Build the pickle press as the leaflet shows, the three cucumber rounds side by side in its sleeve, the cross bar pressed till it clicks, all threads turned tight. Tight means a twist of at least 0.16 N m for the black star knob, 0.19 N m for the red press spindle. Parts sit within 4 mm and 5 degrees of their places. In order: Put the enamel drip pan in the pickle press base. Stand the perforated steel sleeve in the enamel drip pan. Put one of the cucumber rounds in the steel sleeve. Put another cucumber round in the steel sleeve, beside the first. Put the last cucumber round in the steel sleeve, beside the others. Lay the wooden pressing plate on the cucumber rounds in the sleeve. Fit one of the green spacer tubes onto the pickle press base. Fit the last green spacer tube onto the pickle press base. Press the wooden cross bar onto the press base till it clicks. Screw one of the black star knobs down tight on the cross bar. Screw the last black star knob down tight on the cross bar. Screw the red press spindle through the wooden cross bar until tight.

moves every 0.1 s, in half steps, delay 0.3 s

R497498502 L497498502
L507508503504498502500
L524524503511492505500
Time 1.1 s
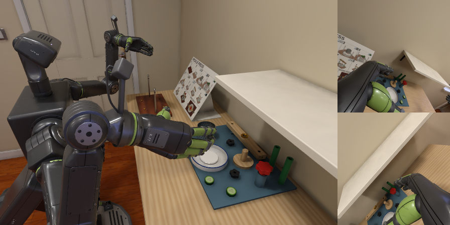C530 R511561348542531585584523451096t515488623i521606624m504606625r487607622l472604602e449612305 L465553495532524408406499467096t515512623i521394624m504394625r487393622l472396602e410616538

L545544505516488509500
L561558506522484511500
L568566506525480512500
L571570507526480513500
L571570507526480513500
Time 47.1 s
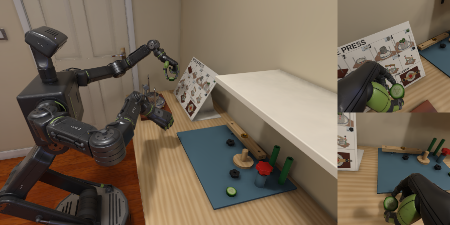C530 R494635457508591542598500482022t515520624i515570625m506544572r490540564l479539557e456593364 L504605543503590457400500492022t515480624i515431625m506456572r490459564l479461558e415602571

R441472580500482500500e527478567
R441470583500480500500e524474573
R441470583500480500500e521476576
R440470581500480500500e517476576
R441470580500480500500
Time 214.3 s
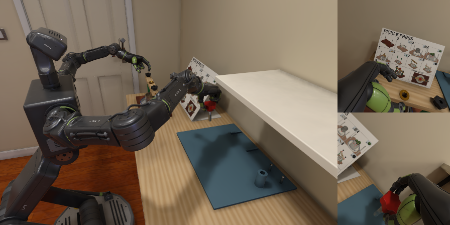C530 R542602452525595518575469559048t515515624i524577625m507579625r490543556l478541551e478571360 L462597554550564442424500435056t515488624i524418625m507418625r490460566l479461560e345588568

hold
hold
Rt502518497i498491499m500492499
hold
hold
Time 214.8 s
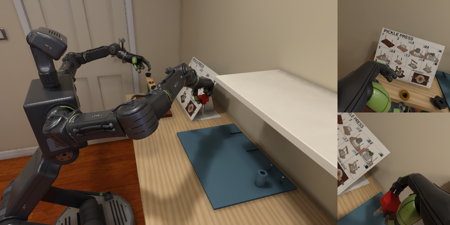C530 R539601459524595519572470563048t515515624i524577625m507579625r490543556l478541551e479569364 L461597554550564442424500435056t515488624i524418625m507418625r490460566l479461560e345588568

R499498496
hold
R499496496
hold
hold
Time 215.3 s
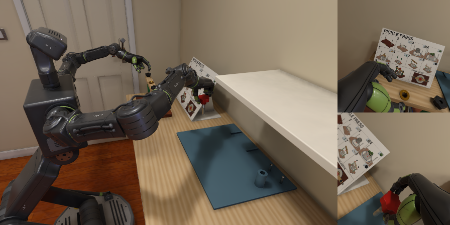C530 R539601459524595519572470563049t515515624i523578625m507579625r490543556l478541551e479569364 L461597554550564442424500435056t515488624i524418625m507418625r490460566l479461560e345588568

B498503500
B494511500
B488523500
B482534500
B476544500
B473550500
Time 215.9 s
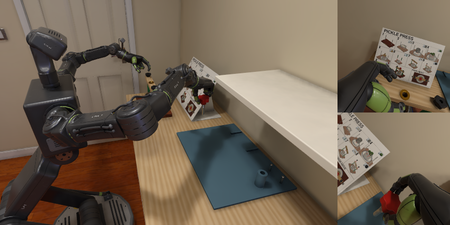C530 R537601460523595520572470563049t515515624i523578625m507579625r490543556l478541551e475569367 L460597555549565442424500435056t515488624i524418625m507418625r490460566l479461560e341588571

B471554500
B471553501
B472550501
R502500496 B475545500
R501500494500500500500 B480538500
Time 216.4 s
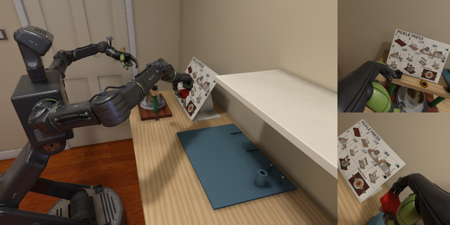C530 R515600477524595519571469563049t515515624i523578625m507579625r490543556l478541551e455569381 L437596571550564442424500435056t515488624i524418625m507418625r490460566l479461560e321588586

B485529500
B491517500
hold
hold
hold
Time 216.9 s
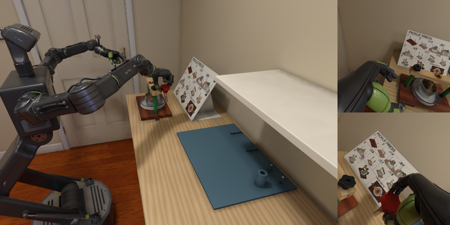C530 R493600493524595519571470563049t515515624i523578625m507579625r490543556l478541551e434570397 L415597587550564442424500435056t515488624i524418625m507418625r490460566l479461560e300588601

R498496501
hold
hold
hold
hold
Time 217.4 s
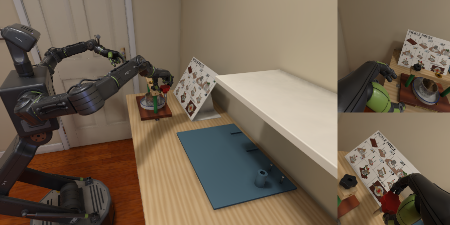C530 R494601492523595519572470563049t515515624i523578625m507579625r490543556l478541551e433570398 L416597587549565442424500435056t515488624i524418625m507418625r490460566l479461560e299588602

hold
Rt500518497i500491499
R496490501
R491470511500496500500
R487450524500490500500
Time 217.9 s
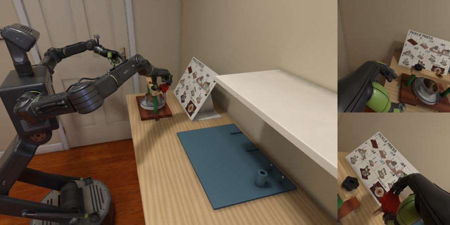C530 R493601493524595519571470563049t515515624i523578625m507579625r490543556l478541551e433569398 L415597588550564442424500435056t515488624i524418625m507418625r490460566l479461560e299588602

R481432540498486501500
R476426556498482501500
R468434573498476501500e506472564
R463450584500472503500e507478573
R461470591500468503500e509492579
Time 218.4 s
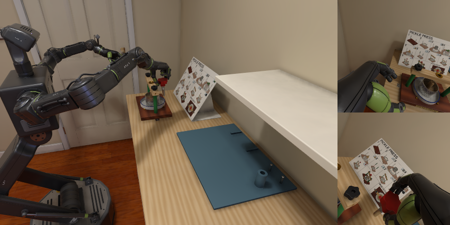C530 R490591498522596520568471568048t514515624i524577625m507580625r490543556l478541551e433566403 L415597587550564442424500435056t515488624i524418625m507418625r490460566l479461560e299588602

R460488593497468502500e508500585
R460498593497468502500t502518497
R460504593500468503500
R465520586500472503500
R470532569500476503500
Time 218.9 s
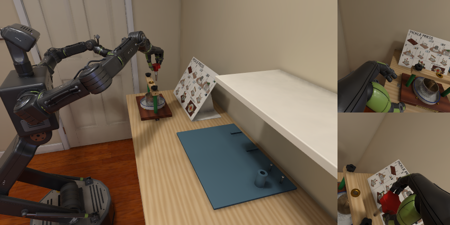C530 R480581522513597522548474584048t514515624i524577625m507580625r490543556l478541551e435562423 L415597588550564442424500435056t515488624i524418625m507418625r490460566l479461560e299588602

R481540540500486500500
R492538513502494499500e506516508
R497520500
hold
hold
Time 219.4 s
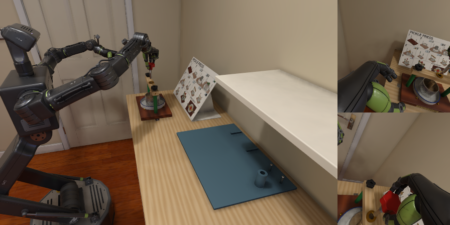C530 R472588544506597522527477594048t514515624i524577625m507580625r490543556l478541551e436568442 L415597588550564442424500435056t515488624i524418625m507418625r490460566l479461560e299588602

Rt503518497m499492498
hold
R500498497497500500500
R502500496496500501500
R500502497
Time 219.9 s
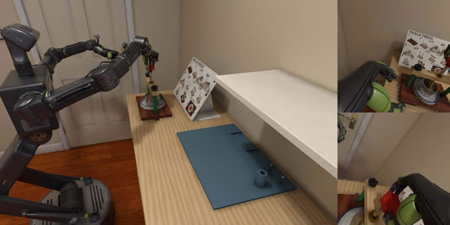C530 R471591544506597523526476594048t515515624i524577625m507579625r490543556l478541551e437569442 L415597588550564442424500435056t515488624i524418625m507418625r490460566l479461560e299588602

R499504498
R498510497
R499514496
R499508496
hold
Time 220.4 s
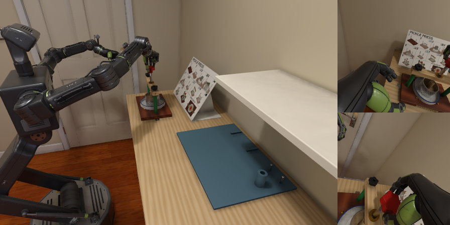C530 R472592544505598521526478594048t516515624i524577625m506579625r490543556l478541551e436569443 L415597588550564442424500435056t515488624i524418625m507418625r490460566l479461560e299588602

Rt500518497m500493499
hold
hold
R499518496
R499538496502500499500
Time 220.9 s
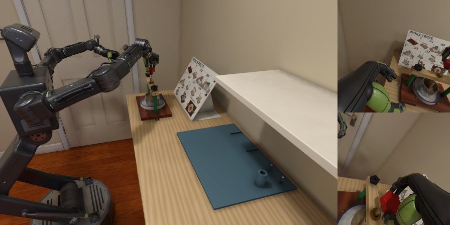C530 R472594544505598521526478594048t516515624i524577626m506579625r490543556l478541551e437570442 L415597588550564442424500435056t515488624i524418625m507418625r490460566l479461560e299588602

R500544497
R500534497502502499500
R498518497502516499500
R496504498500530500500e489466495
R499500498500536500500
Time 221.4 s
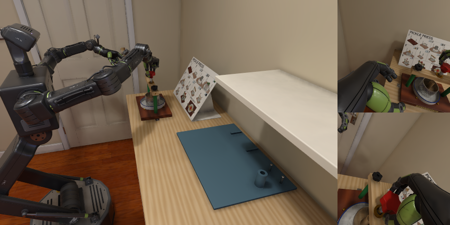C530 R472601544506597522526478594048t515515624i524578626m506580625r490543556l478541551e438573440 L415597588550564442424500435056t515488624i524418625m507418625r490460566l479461560e299588602

R499500498500538500500
R497500500500538500500
R498500501500538500500
R500500500500538500500
R499500498500536500500t503518497i498491498
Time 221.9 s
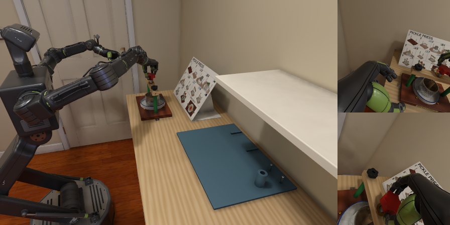C530 R472603544512597520549477584048t514515624i525577626m506579625r490543556l478541551e436566439 L415597588550564442424500435056t515488624i524418625m507418625r490460566l479461560e299588602

R499500498500522500500
R499500498500508500500
hold
hold
R506488501t503514498i499493499m500494499
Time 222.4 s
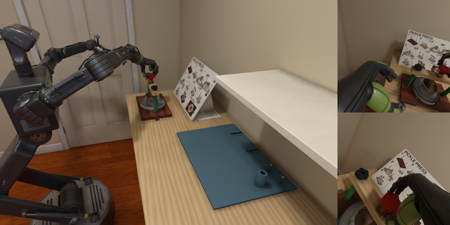C530 R472603544518597515572477565048t514515624i524577625m506579625r490543556l478541551e432559444 L415597588550564442424500435056t515488624i524418625m507418625r490460566l479461560e299588602

R512478504t501505500i500498500m500498500
R520478511t499500500i500502500m500502500
R520482518t499500500i500506500m500506500
R511488529t499503499i500508500m500508500
R501492540t501500500i500514500m500513500r500498504l500500503e486504546
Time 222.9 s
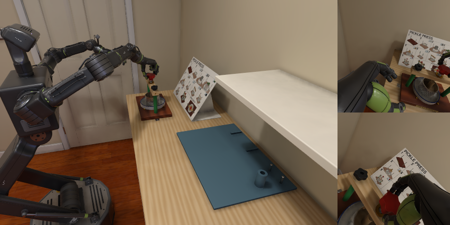C530 R473603544517598514573478565050t515511624i524575625m506576625r490543556l478541551e432560445 L415597588550564442424500435056t515488624i524418625m507418625r490460566l479461560e299588602

R510494546t502504500l500499503
R529496541t499506500r500498507l501498506
R544496521t495508501r500500504l500499504
R550496499t493507500r500500504l500500503
R549496476t490506500r500500502l500500502
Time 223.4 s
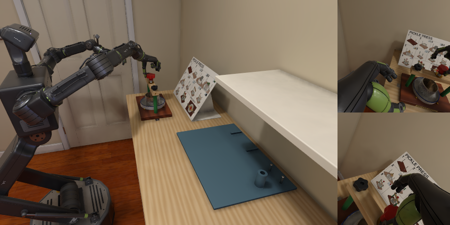C530 R474601553517597514572477565079t519496624i524590625m506590625r490541559l478541553e429562455 L414596587550564442424500435056t515488624i524418625m507418625r490460566l479461560e299588602

R542498456500500500500t487502500r500500502
R525500446t485495499r500500502
R502502443t486487499l501500501
R476502456t493484499r500499501e511476449
R459498473t498486499
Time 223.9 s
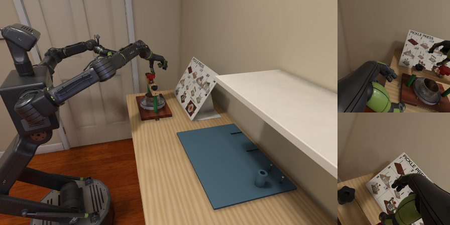C530 R485600555517597515573477564062t521515625i524592625m506592625r490541564l478540558e430567460 L415597588550564442424500435056t515488624i524418625m507418625r490460566l479461560e299588602

R453498492t502491499l500499501
R457500508t506498500
R467500526t508500501
R477498538t510503501
R496500544t512506502
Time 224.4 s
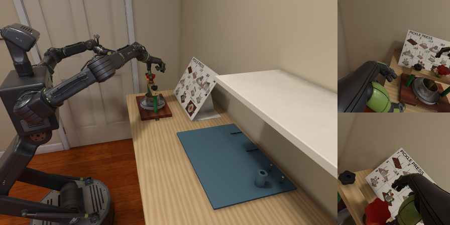C530 R480601545517597515573477565079t506498623i524592625m506592625r490540566l479539559e432562448 L415596587550564442424500435056t515488624i524418625m507418625r490460566l479461560e299588602

R520502542t509510502
R539500529t503511501
R550500509t498512501
R552500483t495510501
R545500464
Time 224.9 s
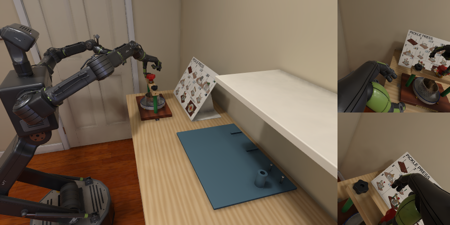C530 R475602555517598514573478565083t520494624i524592625m506592625r490540566l479539560e429564457 L414597588550564442424500435056t515488624i524418625m507418625r490460566l479461560e299588602

R529500448t489499500e515494465
R509502443t487491499
R485502450t486483499
R464502462t492480499
R451500485t497482498
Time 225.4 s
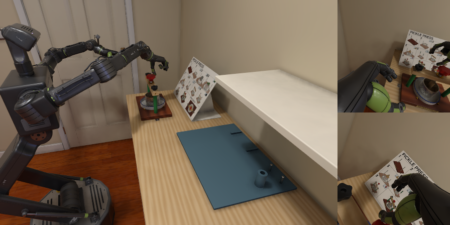C530 R486602553517597515573477564059t523518625i524592625m506592625r490540566l479539560e430567458 L415597588550564442424500435056t515488624i524418625m507418625r490460566l479461560e299588602

R452498504t502487498
R461500525t505492499
R475500537t507497500
R494500541t509501502
R515500539t508506502
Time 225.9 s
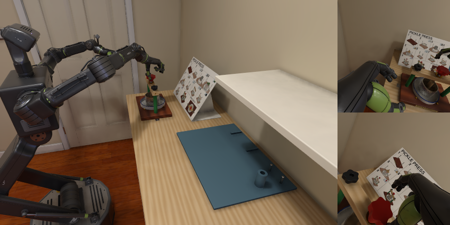C530 R478602545517597515573477565080t506497622i524592625m506592625r490540566l479539560e432562448 L415596587550564442424500435056t515488624i524418625m507418625r490460566l479461560e299588602

R535502529t505509502
R549504515t500512502
R552502491t495511501e499518516
R549502468t492510501e507506493
R538502449
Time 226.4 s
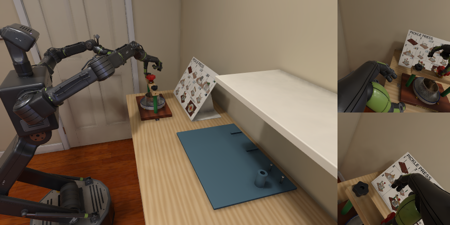C530 R476602556517598514573478565084t521493623i524592625m506592625r490540566l479539560e429565459 L414597588550564442424500435056t515488624i524418625m507418625r490460566l479461560e299588602

R521502439t484496500
R496504442t484486499
R471504455t486479499
R454500479t494480498
R450498501t498486498
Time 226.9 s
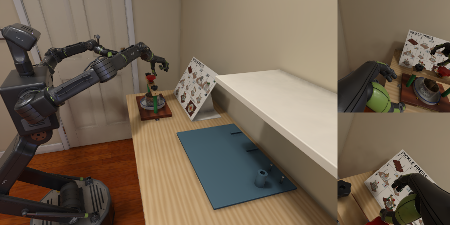C530 R486602551517597515574477564057t521520624i524592625m506592625r490540566l479539560e431566456 L415597588550564442424500435056t515488624i524418625m507418625r490460566l479461560e299588602

R458500520t503493499
R473502531t506500501
R492500537t509505502
R510500539t510508502e485514552
R531502534t507512502e487520551
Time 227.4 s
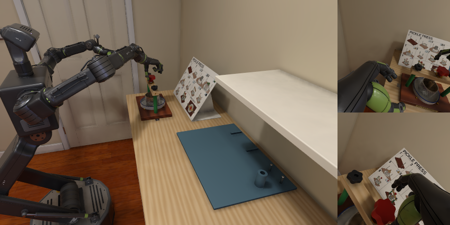C530 R476603547517597515573477565083t506494622i524592625m506592625r490540566l479539560e432562449 L414597588550564442424500435056t515488624i524418625m507418625r490460566l479461560e299588602

R548502520t501513501
R553502495t496511501
R551502472t492509501
R540500453
R525500441t487496500
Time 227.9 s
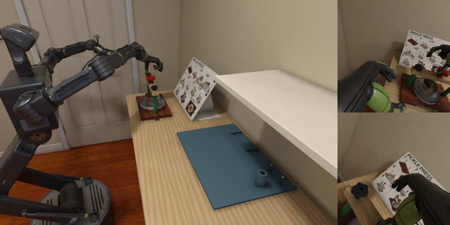C530 R478604558516598514573478565079t524498624i524592625m506592625r490540566l479539560e429566461 L414597588550564442424500435056t515488624i524418625m507418625r490460566l479461560e299588602

R499502442t484487499
R474504452t488481498
R457502474t494480498e500476466
R453498492t500484498
R470498499t504489499
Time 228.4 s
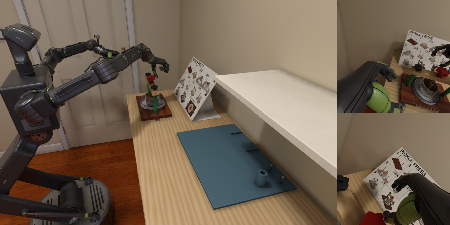C530 R486604548517597515573477564060t513517625i524592625m506592625r490540566l479539560e433566453 L415597587550564442424500435056t515488624i524418625m507418625r490460566l479461560e299588602

R492498499t506496500
Rt506504502
Rt505507502
Rt504508502
Rt503508501
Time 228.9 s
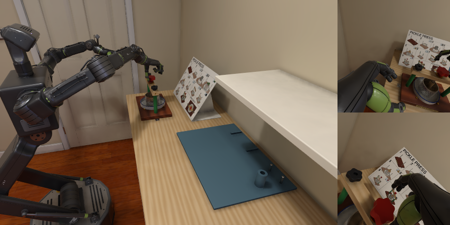C530 R478604546517597515573477565083t510494622i524592625m506592625r490540566l479539560e432562447 L414597588550564442424500435056t515488624i524418625m507418625r490460566l479461560e299588602

R492498510t503508501
R479498529t503509501
R475498534t505510501
R484498523t508512502
Rt506514501
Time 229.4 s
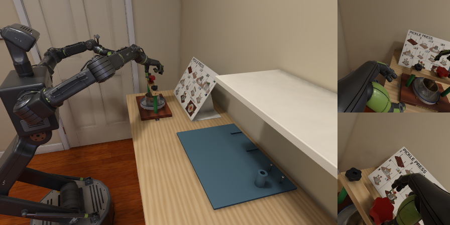C530 R478604545517597514573478565080t512497624i524592625m506592625r490540566l479539560e432562448 L415596587550564442424500435056t515488624i524418625m507418625r490460566l479461560e299588602

Rt502513501
Rt500513501
Rt497512501
R506494498t496512501
R511494512t494511500
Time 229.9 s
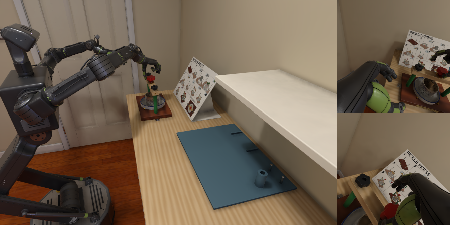C530 R473605551517598514573478565078t520499624i524592625m506592625r490540566l479539560e431562452 L415597588550564442424500435056t515488624i524418625m507418625r490460566l479461560e299588602

R516496526t493511500
R517496520t492512500
Rt491511500
Rt490507500
Rt489504500
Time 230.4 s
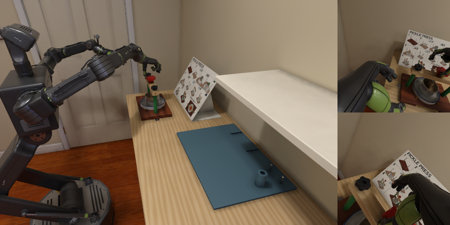C530 R474604554517598515573478565076t521501624i524592625m506592625r490540566l479539560e430564456 L415597588550564442424500435056t515488624i524418625m507418625r490460566l479461560e299588602

Rt488502500
R510496493t487501499
R520496498t487500499
R531496503t486500499
R539498500t486501499
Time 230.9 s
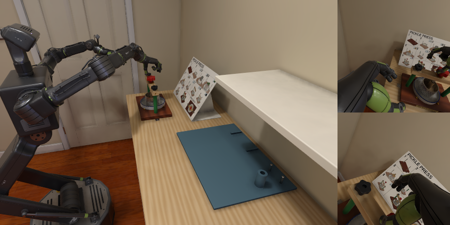C530 R475604556517597515573478564069t520508625i524592625m506592625r490540566l479539560e430564457 L415597588550564442424500435056t515488624i524418625m507418625r490460566l479461560e299588602

R539500493t485499499
R527500486t484498498
Rt483497498
Rt482496497
Rt482495497
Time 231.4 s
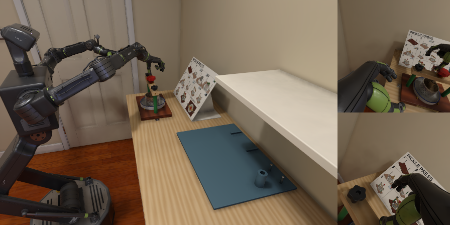C530 R480604559516597515573478564071t519506625i524592625m506592625r490540566l479539560e429568462 L415597588550564442424500435056t515488624i524418625m507418625r490460566l479461560e299588602

R510500486t489501499i500495500m500495500
R504500499t494501499
R493500507t496501499m500495500
R462500502t498503500i500497501m500499500
R439496486t500499500i500499500m500499500
R443494460
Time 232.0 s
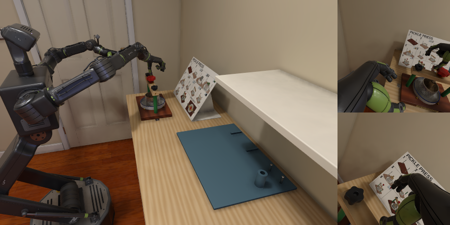C530 R481604559517597515574478564066t517507625i524588625m506589625r490540566l479539560e428569463 L415597588550564442424500435056t515488624i524418625m507418625r490460566l479461560e299588602

R463498440
R491506438
R511512449
R515512463498504501500
R511508473500508500500
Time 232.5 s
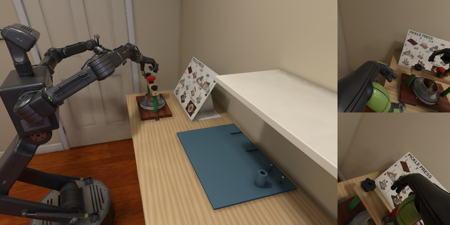C530 R470604553518597515573477564064t515508624i524586625m506587625r490540566l479539560e431562452 L415597588550564442424500435056t515488624i524418625m507418625r490460566l479461560e299588602

R504502485500506500500
hold
hold
hold
Rt500505500i500494500m500495500
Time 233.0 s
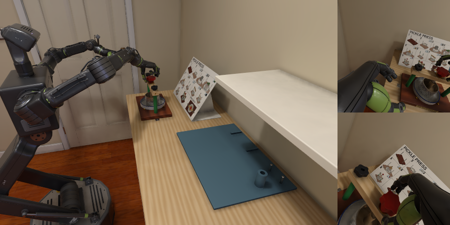C530 R472607544518597514575477562064t515508624i524586625m506587625r490540566l479539560e433562445 L415597588550564442424500435056t515488624i524418625m507418625r490460566l479461560e299588602

R498500497
Rt500505500i500494500m500495500
Rt500505500i500495500m500495500
Rt500504500i500495500m500495500
Rt500499500i500500501m501495500
Rt500504500i499498500m500498500
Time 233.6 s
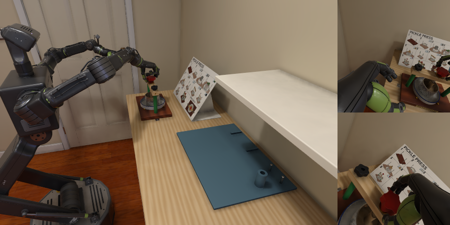C530 R472607544518597514575477562054t515512624i524580625m506582625r490540566l479539560e433562445 L415597588550564442424500435056t515488624i524418625m507418625r490460566l479461560e299588602

R498498497500502500500t501516498i499493499m500494498r500500498l500501498
R498498497500514500500t502527495i499487498m500489497r500500497l501500497
R499498498500528500500t502529493i499486497m500487496l501501497
R499498498500534500500t503529493i498484497m499484496r500500497l501501497
R499498498500536500500t506529494m499484496r500500497
R499498498500536500500t508529494l500500498
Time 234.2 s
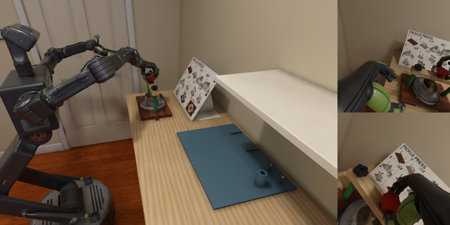C530 R472607544518597513578478558048t514515624i524578625m506579625r490540564l479539558e433562446 L415597588550564442424500435056t515488624i524418625m507418625r490460566l479461560e299588602

R499498498500536500500t510529494r500500497l500500498
R498498497500536500500
R498498497500536500500t512530493r500501497l500501498
R499498498500536500500
R499500498500534500500e483520546
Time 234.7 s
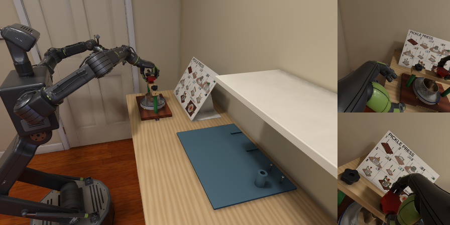C530 R472607544521597506593478531047t510516624i524576625m506578625r490540560l479540554e428560456 L415597588550564442424500435056t515488624i524418625m507418625r490460566l479461560e299588602

R499500498502524499500t514530493r499501499l500501498
Rt517529493
hold
Rt520530493r500501499
Rt515523496i497489498m499488497
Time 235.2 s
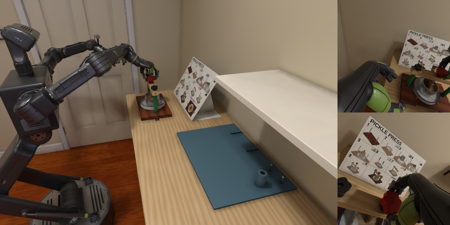C530 R472607544522597500597478504045t507517624i525576625m507578625r490541557l478541552e424563466 L415597588550564442424500435056t515488624i524418625m507418625r490460566l479461560e299588602

R499496498t505508500i499496500m500496500
R499494498t499499500i500501500m500501500r500499501e500510507
Rt500497500i500503500m500503500e502512506
R498492497t500495500i500505500m500505500
R497474492t505487500i499514500m500513500r500500503l501498502
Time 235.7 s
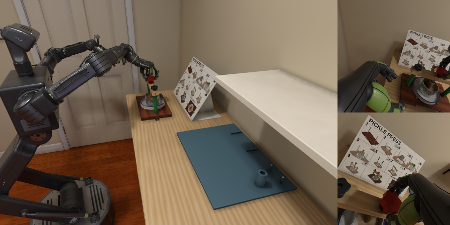C530 R472607544522597500597478503047t507516624i525577625m507578626r490542556l478542551e424563466 L415597588550564442424500435056t515488624i524418625m507418625r490460566l479461560e299588602

R497458482503502500500t507489500i499511500m500509500r500499504l501498505e508498487
R494462446514508500500t507494501i499506500l500499504e534498440
R490476409525512497500i499501500r500499506l500499502e546488395
R488486389529514497500l500499504e541486377
R486490385532516497500t501501500r500501503e531494373
